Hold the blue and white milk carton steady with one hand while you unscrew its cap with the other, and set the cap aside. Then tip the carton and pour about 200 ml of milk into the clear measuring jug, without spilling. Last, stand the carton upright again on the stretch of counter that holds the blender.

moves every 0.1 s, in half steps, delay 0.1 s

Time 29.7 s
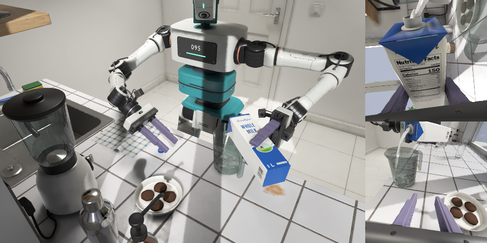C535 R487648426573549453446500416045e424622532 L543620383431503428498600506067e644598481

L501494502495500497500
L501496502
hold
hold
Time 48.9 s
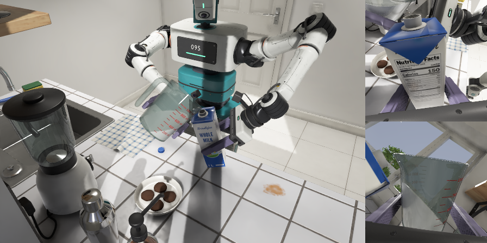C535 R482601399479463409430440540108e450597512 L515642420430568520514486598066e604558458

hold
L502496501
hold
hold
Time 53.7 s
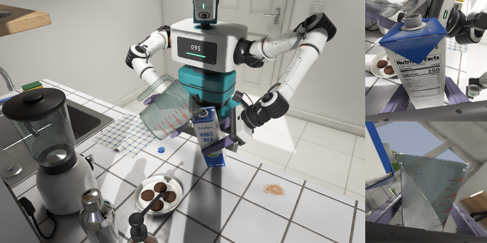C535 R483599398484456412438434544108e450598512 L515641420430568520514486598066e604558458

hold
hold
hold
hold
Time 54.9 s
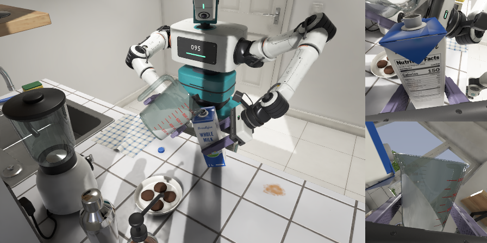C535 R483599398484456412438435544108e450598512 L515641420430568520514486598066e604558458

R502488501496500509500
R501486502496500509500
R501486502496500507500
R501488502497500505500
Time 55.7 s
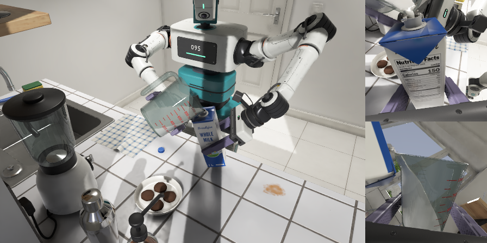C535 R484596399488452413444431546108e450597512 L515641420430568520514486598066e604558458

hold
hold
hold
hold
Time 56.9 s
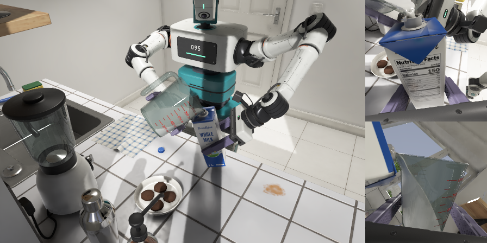C535 R484596399488452413444431546108e450597512 L515641420430568520514486598066e604558458

hold
hold
hold
hold
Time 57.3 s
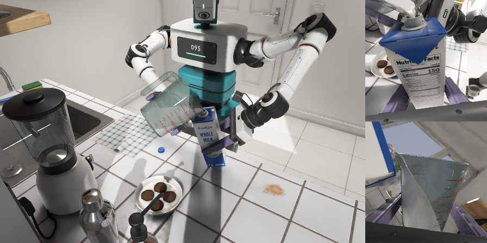C535 R484596399488452413444431546108e450597512 L515641420430568520514486598066e604558458

hold
hold
R501504502502500493500
R501510502503500489500
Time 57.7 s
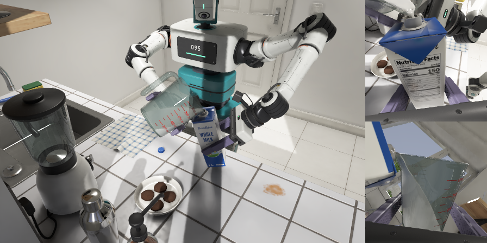C535 R484596399488452413444431546108e450597512 L515641420430568520514486598066e604558458

R498512501505500488500
R498510501505500488500
R498506501
hold
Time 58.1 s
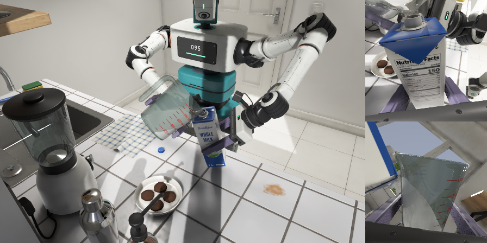C535 R483600399484457411438435543108e450599512 L515641420430568520514486598066e604558458

hold
hold
hold
hold
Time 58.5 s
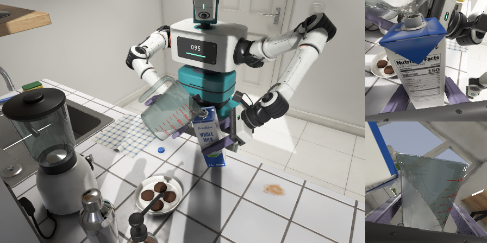C535 R483600398484457411438435543108e450599511 L515641420430568520514486598066e604558458

hold
hold
hold
hold
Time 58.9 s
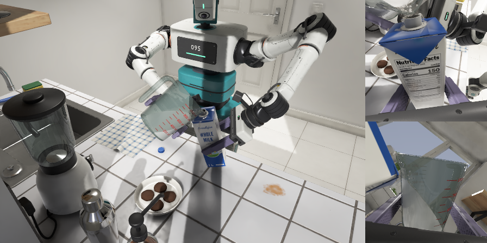C535 R483600398484457411438435543108e450599511 L515641420430568520514486598066e604558458

hold
hold
hold
hold
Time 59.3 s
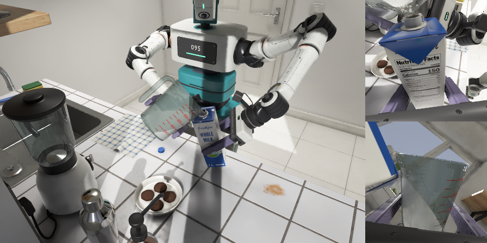C535 R483600398484457411438435543108e450599511 L515641420430568520514486598066e604558458

R501490502497500505500
R502484501496500509500
R501484502496500509500
R501486502496500509500
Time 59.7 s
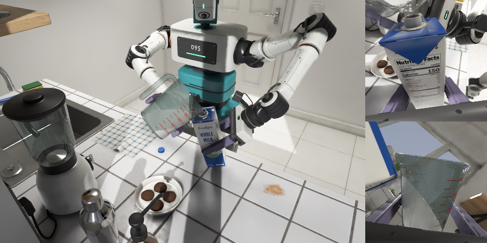C535 R484598398486455412441433544108e450598512 L515641420430568520514486598066e604558458

R501488502496500507500
R501488502495500505500
hold
R501494502501500502500
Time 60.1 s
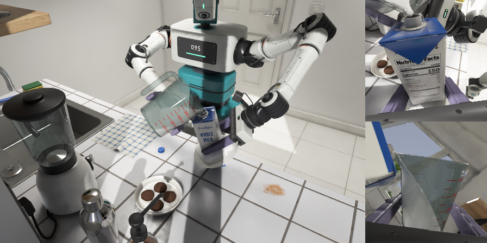C535 R484596399488452413444431546108e450597512 L515641420430568520514486598066e604558458

hold
hold
hold
R501498502498500501500
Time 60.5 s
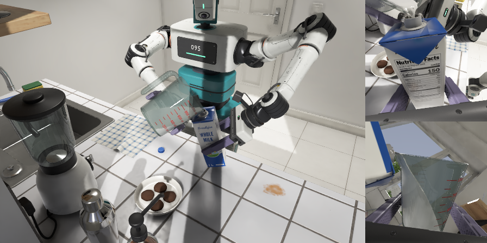C535 R484596399489452413445430546108e450597512 L515641420430568520514486598066e604558458

hold
hold
hold
hold
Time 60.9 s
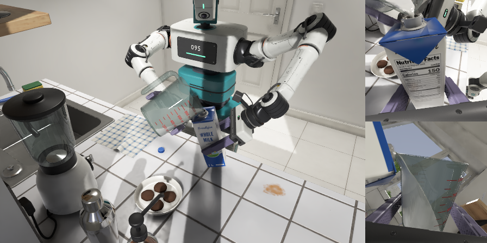C535 R484596399489451413445430546108e450597512 L515641420430568520514486598066e604558458

R500496500
hold
R501494502
hold
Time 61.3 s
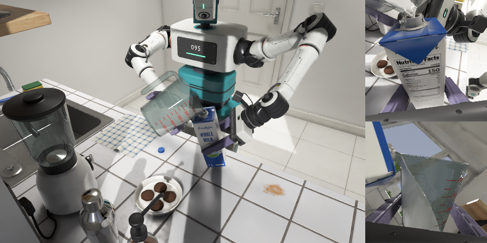C535 R484596399489451413445430546108e450597512 L515641420430568520514486598066e604558458

hold
R501498502499500502500
hold
hold
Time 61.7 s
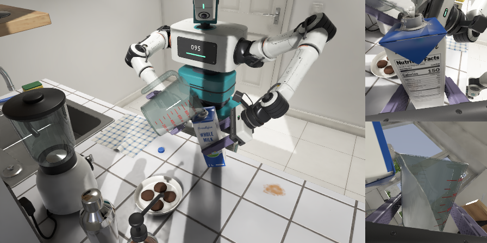C535 R484595399489451414445430546108e450597512 L515641420430568520514486598066e604558458

R500496500
hold
R501496502
hold
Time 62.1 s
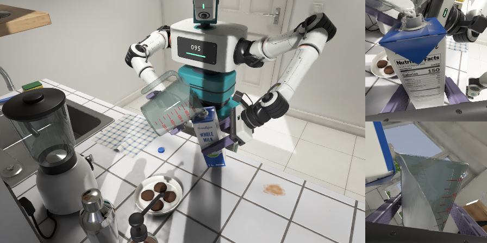C535 R484595399489451414446430546108e450597512 L515641420430568520514486598066e604558458

R501496502
hold
hold
hold
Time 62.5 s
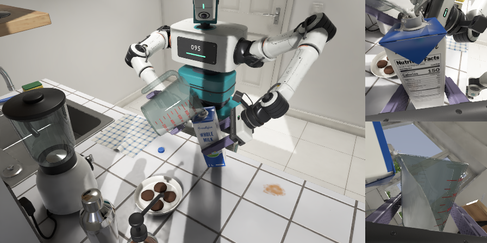C535 R484595399489451414446430547108e450597512 L515641420430568520514486598066e604558458

hold
hold
hold
hold
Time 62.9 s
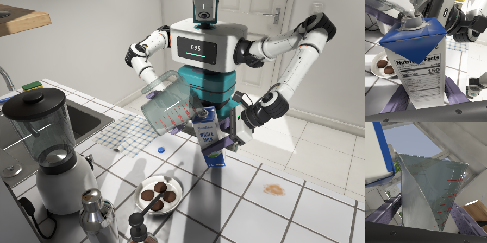C535 R484595399489451414446430547108e450597512 L515641420430568520514486598066e604558458

hold
hold
hold
hold
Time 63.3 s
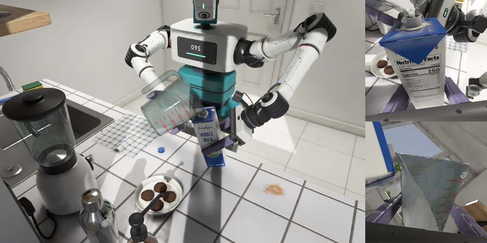C535 R484595399489451414446430547108e450597512 L515641420430568520514486598066e604558458

R501496502
R501496502501500502500
hold
R500496500498500501500
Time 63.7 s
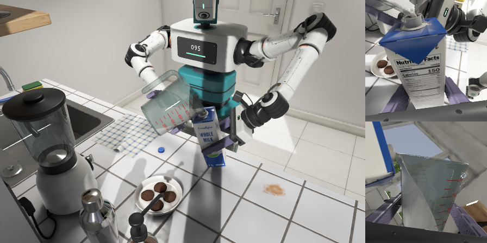C535 R484595399490451413446429546108e450597512 L515641420430568520514486598066e604558458

hold
hold
R499496502
L501496502
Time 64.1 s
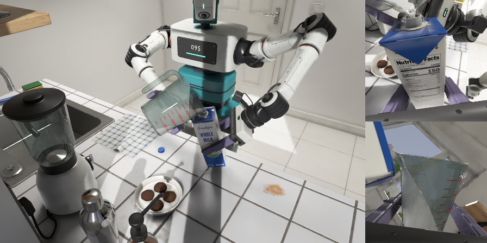C535 R484595399490450414446430547108e450597512 L515641420430568520514486598066e604558458

hold
R502496501501500502500
hold
hold
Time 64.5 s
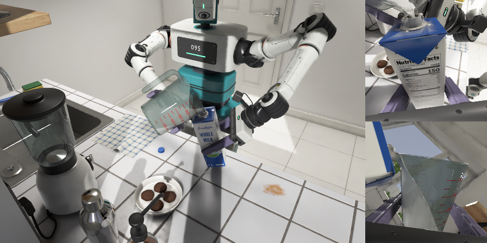C535 R484595399490451414447429547108e450597512 L515641420430568520514486598066e604558458

hold
hold
R500496500498500501500
hold
